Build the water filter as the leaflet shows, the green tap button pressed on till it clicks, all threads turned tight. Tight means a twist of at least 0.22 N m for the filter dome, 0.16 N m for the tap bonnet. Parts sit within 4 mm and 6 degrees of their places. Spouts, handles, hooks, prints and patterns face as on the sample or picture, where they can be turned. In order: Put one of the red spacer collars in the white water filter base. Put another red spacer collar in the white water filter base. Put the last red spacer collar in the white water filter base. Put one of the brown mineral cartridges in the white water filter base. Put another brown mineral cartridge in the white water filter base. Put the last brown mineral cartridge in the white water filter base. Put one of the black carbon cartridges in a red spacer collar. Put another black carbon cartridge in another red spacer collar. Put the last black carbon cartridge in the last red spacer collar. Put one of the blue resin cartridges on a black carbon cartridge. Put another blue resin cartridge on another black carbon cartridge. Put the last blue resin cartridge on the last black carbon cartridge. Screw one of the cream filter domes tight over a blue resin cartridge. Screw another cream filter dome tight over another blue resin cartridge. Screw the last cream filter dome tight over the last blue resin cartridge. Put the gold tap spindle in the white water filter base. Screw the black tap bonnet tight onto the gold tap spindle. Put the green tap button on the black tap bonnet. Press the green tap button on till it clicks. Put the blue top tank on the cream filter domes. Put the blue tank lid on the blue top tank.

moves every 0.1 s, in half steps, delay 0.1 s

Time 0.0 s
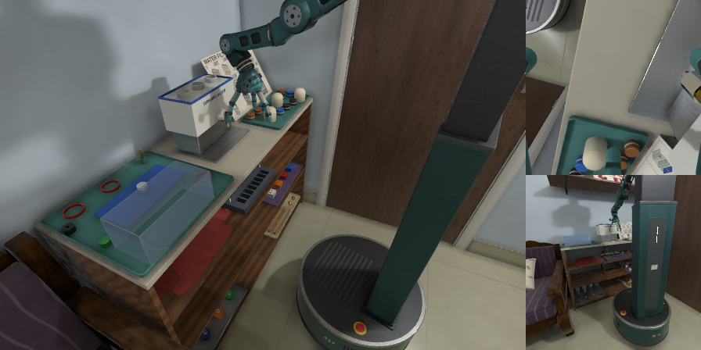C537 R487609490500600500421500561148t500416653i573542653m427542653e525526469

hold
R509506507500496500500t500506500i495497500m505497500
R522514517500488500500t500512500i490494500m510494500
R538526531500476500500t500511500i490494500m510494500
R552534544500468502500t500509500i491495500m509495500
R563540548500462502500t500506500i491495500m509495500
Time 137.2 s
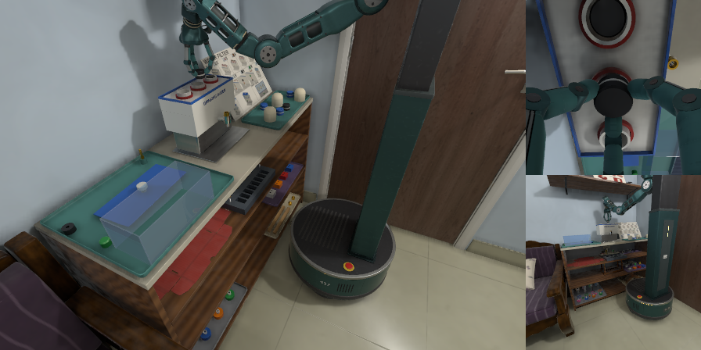C537 R439574506501600501554501416032t500476652i521512652m479512652e502556494

R495510491
hold
hold
R500502502
R498506502
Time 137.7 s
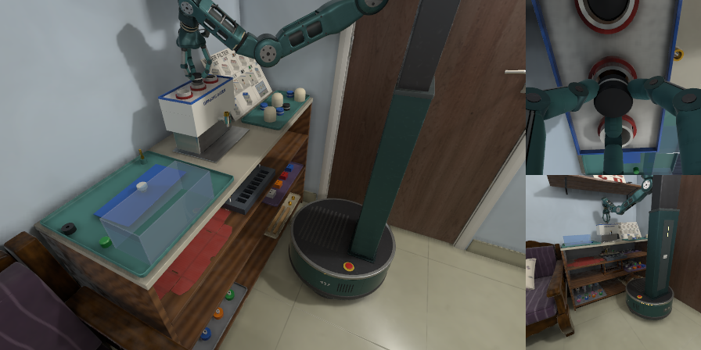C537 R438576504500600500553500415032t500476652i521512652m479512652e502555493

R498510502
R500512500
R502514500
R500514500
R500512500
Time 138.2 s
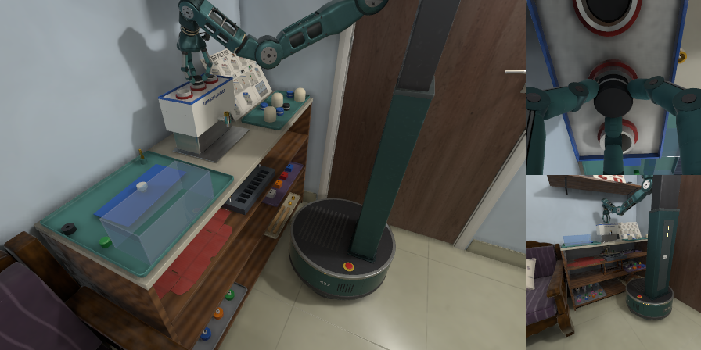C537 R438579504500600500553500415032t500476652i521512652m479512652e503556493

R500508500
R500504500
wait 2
Rt500509497i487493495m512493495
Rt500503499i496497499m504498499
Rt500499500i501500500m499500500
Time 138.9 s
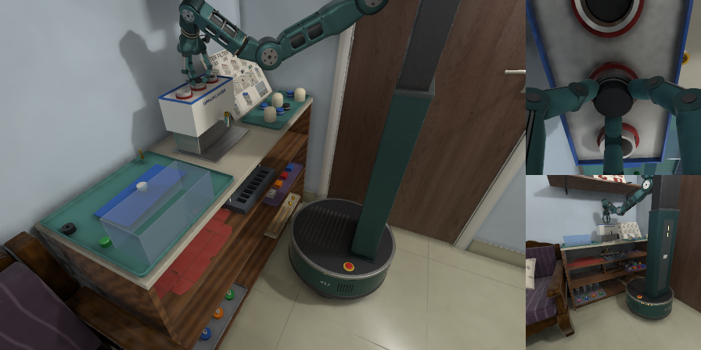C537 R437581504500600500553500415032t500476652i521512652m479512652e503557493

Rt500499500
Rt500498500i501501500m499501500
Rt500498500i502501500m498501500
Rt500496499i503502499m497502499
Rt500498500
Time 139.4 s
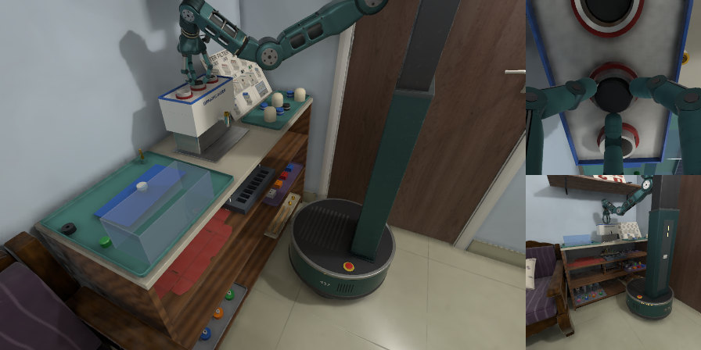C537 R437581504500600500553500415038t500472652i524514653m476514653e503557493

Rt500498500i502501500m498501500
Rm498501501
R500496500i501501501
R500482500t500499500
R502464504
R519454524502500502500
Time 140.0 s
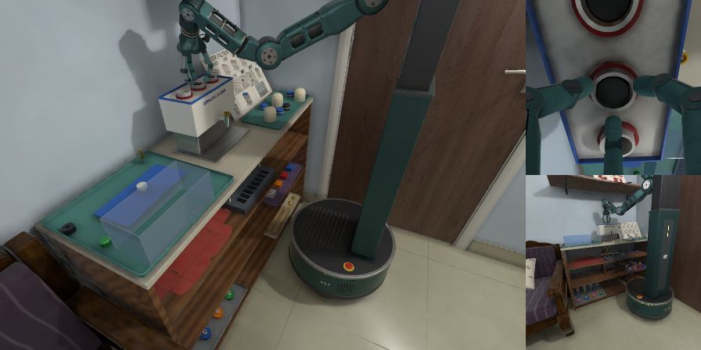C537 R438580504500600500553500415044t500470652i527515653m473515653e503557493

R538458548505500505500
R555484570505500507500
R563508583507500509500
R568522586507502507500
R569524584507504507500
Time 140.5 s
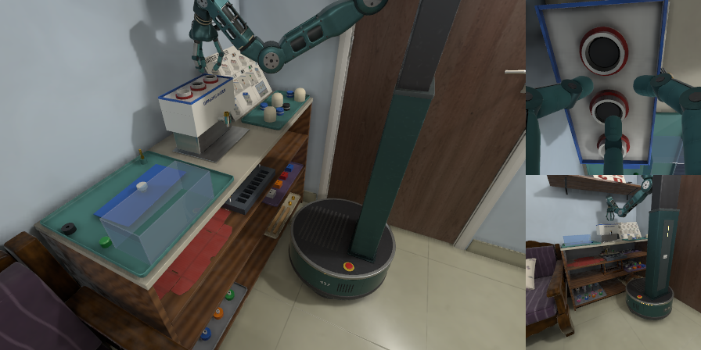C537 R448573517494600504553506416045t500469652i527515653m473515653e507564499

R571524582505506507500
R573526579505508505500
R576530575502510502500
R578538571502512500500
R579544564500514500500
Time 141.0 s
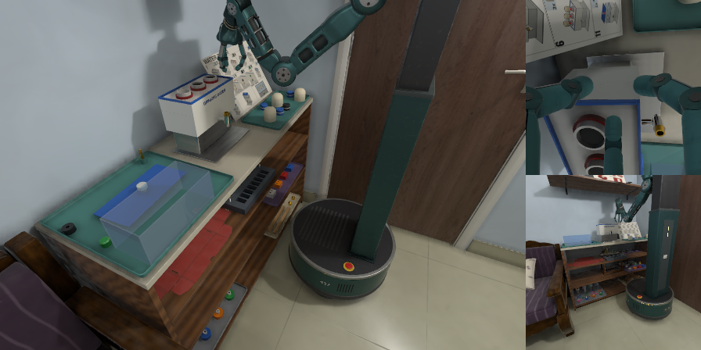C537 R467580538489599509548513413045t500469652i527515653m473515653e520578510

R580550556500516498500
R579552552498520496500
R581556550497520494500
R581556548495520495500
R583556548495522495500
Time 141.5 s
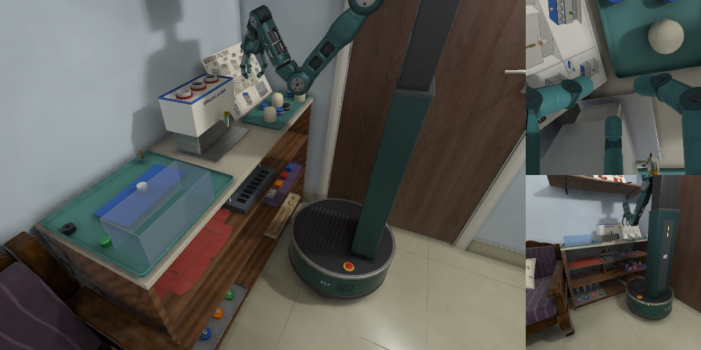C537 R488593554492599509534511407045t500469652i527515653m473515653e536589516

R583556548493522495500
R583554548493522495500
R583554548493522495500
R583554548495522495500
R580554544496520497500
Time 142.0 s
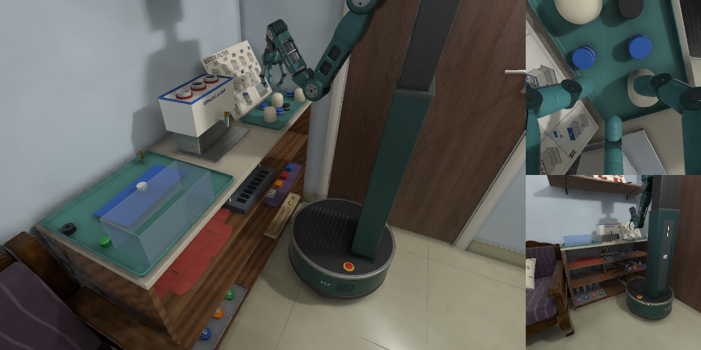C537 R510607566497600504515504401045t500469652i527515653m473515653e552596518

R572552539496518497500
R552546528496514497500
R528536517498508498500
R511520507
R502508502
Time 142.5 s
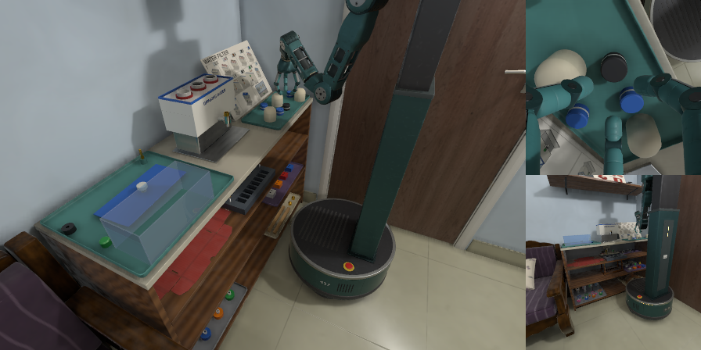C537 R526620575500600499501499400045t500469652i527515653m473515653e562599517

hold
hold
R502518498
R502540498502502498500
R502556498
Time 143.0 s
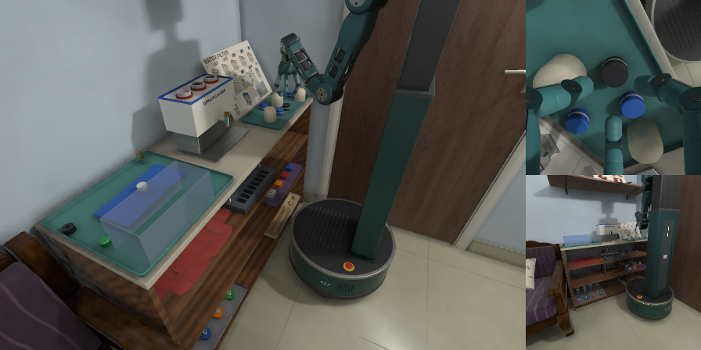C537 R526622575500600500501500400045t500469652i527515653m473515653e564600516

R500558498
R500550500
R500538500
R500520500
R502508500
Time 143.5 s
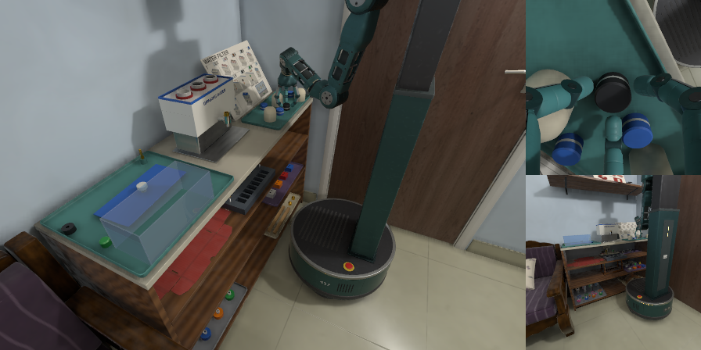C537 R526635575501600500500500400045t500469652i527515653m473515653e567601511

hold
R500500500
Rt500502501i497498500m503498500
Rt500504501i495497500m505497500
Rt500505500
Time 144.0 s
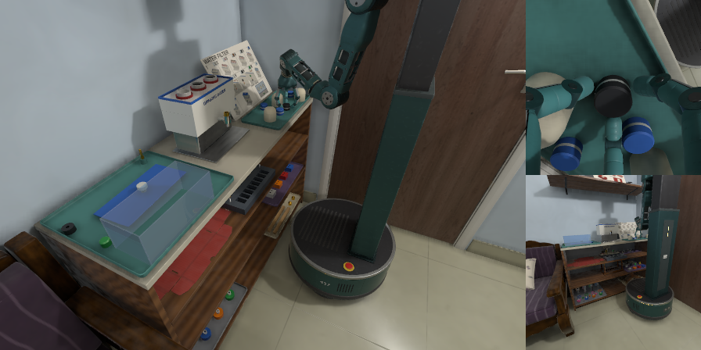C537 R526636575501600500500500400042t500470653i525515653m475515653e568601511

Rt500506500i495497500m505497500
Rt500506500i495497500m505497500
Rt500502499i496498498m504498498
Rt500507496i490494495m510494495
Rt500512494i484491492m516491492
R500498500t500514494i483490491m517490491
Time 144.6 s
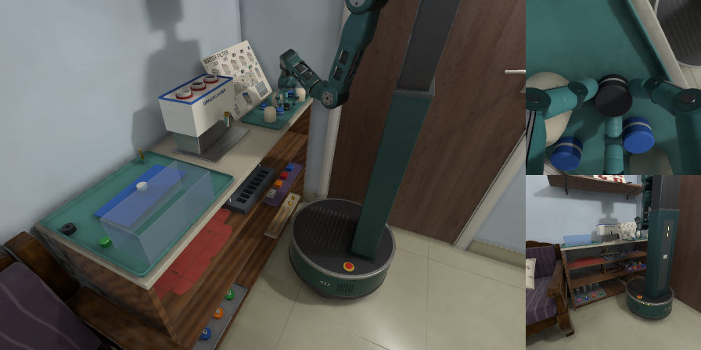C537 R526636575501600500500500400033t500474653i521512653m479512653e568601511

R500480500
R498460498
R485436490502496502500m516491492
R469420480504492501500
R450420468506488499500
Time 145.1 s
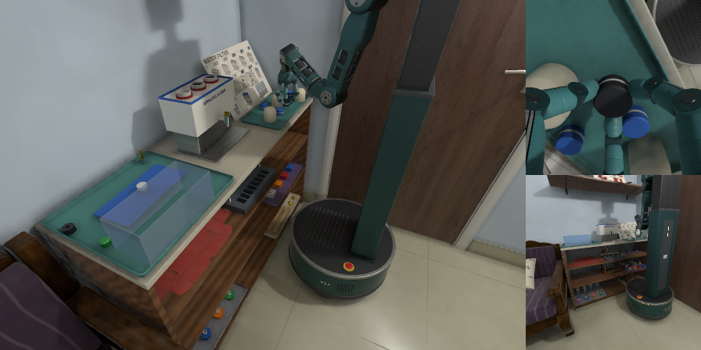C537 R525629574500600501501501400032t500475652i521512652m479512652e566601512

R432426456506486501500
R423432451508484501500
R421436450508482501500
R421438450508482501500
R423436449508482503500
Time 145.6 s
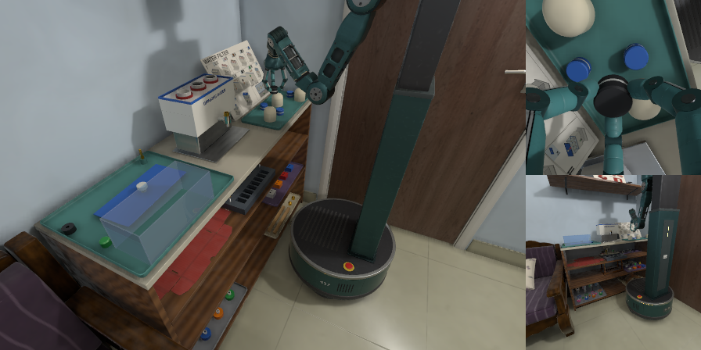C537 R508610563499600508514509401032t500475652i521512652m479512652e553597515

R423436451508482503500
R423436451506482503500
R423436449506482503500
R423436447507482505500
R424438445506484503500
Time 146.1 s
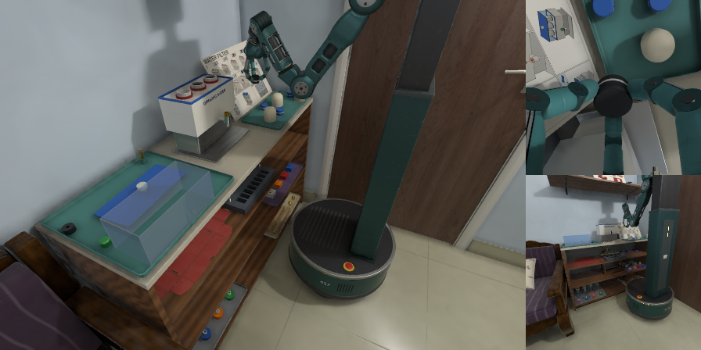C537 R487593550495599515530516406032t500475652i521512652m479512652e535590512

R424440443504486503500
R424444439502488504500
R423450435502488502500
R424460429500490500500
R426470423498494500500
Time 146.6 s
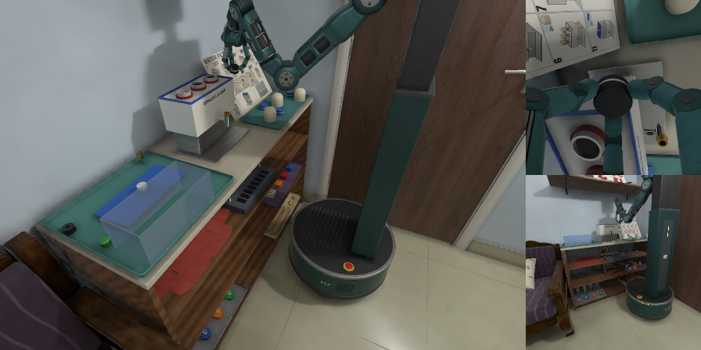C537 R467578535490598519541521411032t500475652i521512652m479512652e519578505

R427480419494498499500
R431488414492500497500
R432494412491504495500
R434498410489506495500
R434500410487506496500
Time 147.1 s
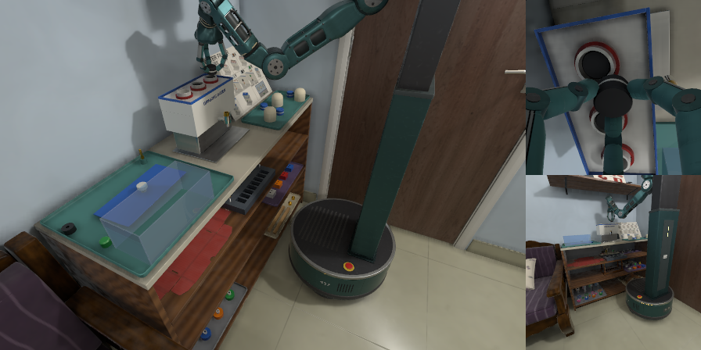C537 R448573513493599514543515411032t500475652i521512652m479512652e507564493

R436500409487508496500
R438504413487510494500
R443508421487508496500
R460514441490506497500
R475518463492506499500
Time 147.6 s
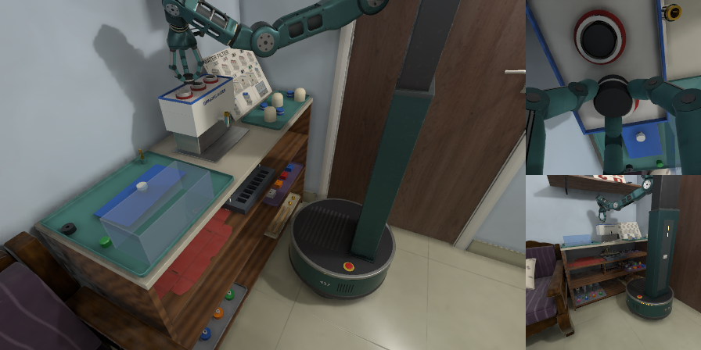C537 R432574490500600504537504407032t500475652i521512652m479512652e498542483

R488514483
R495506495
hold
hold
R500502502
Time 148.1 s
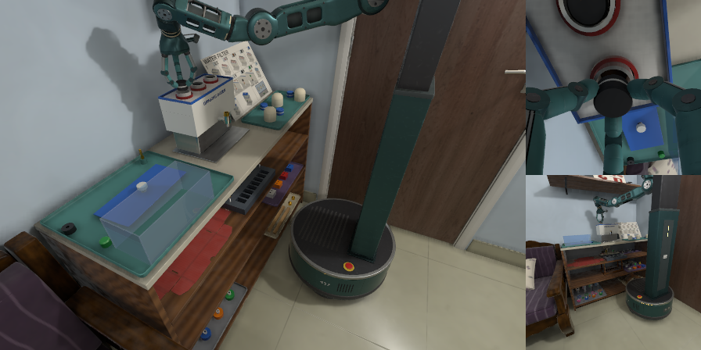C537 R429576484500600500534500406032t500475652i521512652m479512652e497535481

R502506502
R502510502
R500512502
R500512500
R500512500
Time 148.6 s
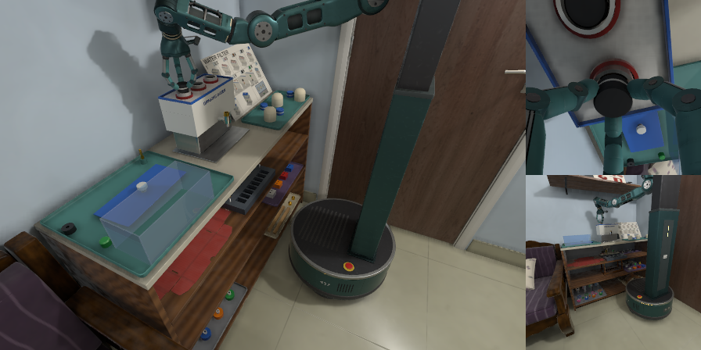C537 R429578485500600500534500406032t500475652i521512652m479512652e497537481

R500512500
R500510500
hold
hold
hold
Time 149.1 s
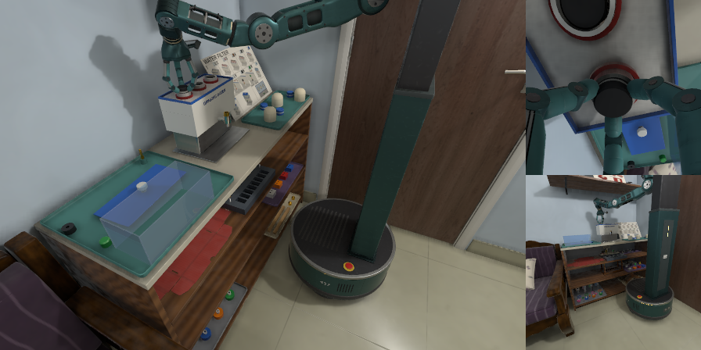C537 R429581484500600500534500406032t500475652i521512652m479512652e498538481

Rt500507498i492495497m508495497
Rt500500501i499500500m501500500
Rt500499500i501500500m499500500
Rt500499500i501501500m499501500
Rt500498499i501501499m499501499
Rt500497499i502501499m498501499
Rt500496500i503502500m497502500
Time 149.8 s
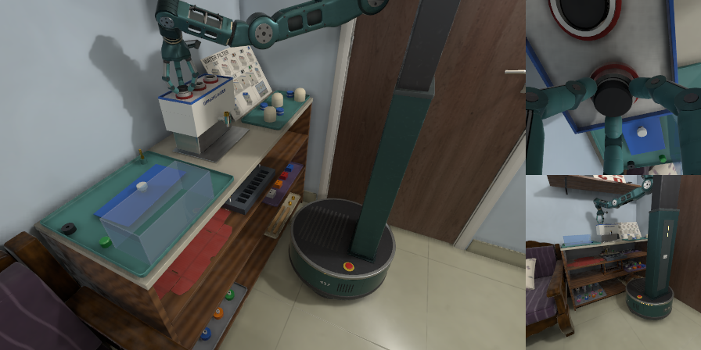C537 R429581485500600500534500406037t500472652i523513652m477513652e498538481

Rt500498500m497502500
Ri503502500
hold
R500490500
R500472500t500499500
R508458515502500502500
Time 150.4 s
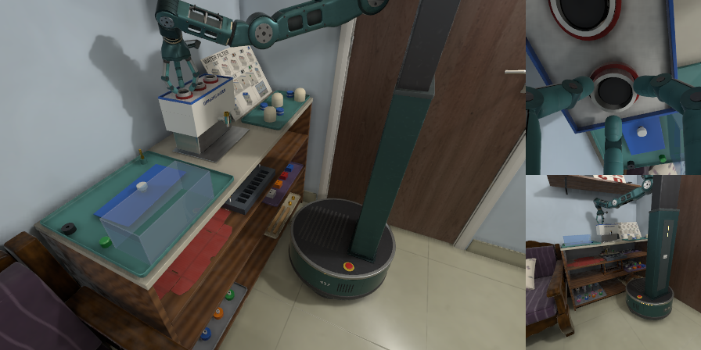C537 R429580484500600500534500406044t500470652i527515652m474515652e498538481

R521452542504500503500m499500500
R535464570505500507500
R544486589507500509500
R551506598509500509500
R553512598509502507500
